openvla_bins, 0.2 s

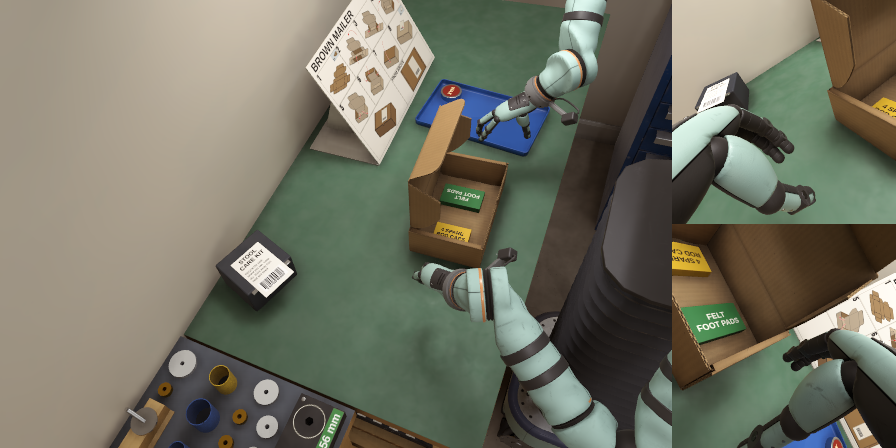R 364 -192 1172, 12 49 86, -99 1 13, 81, tips 13 -9 104, 18 87 105, 3 87 105. L 193 107 977, 30 28 91, 86 34 -39, 36, tips 12 -15 105, 18 -63 105, 3 -63 105. Base. Camera 996, -13 -58 -81

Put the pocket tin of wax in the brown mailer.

126 103 154 133 115 109 255 128 128 128 128 128 128 128 128 128 128 128 128 128 128 128 112 128 128 128 128 128 128 128 128 128 128 128 128
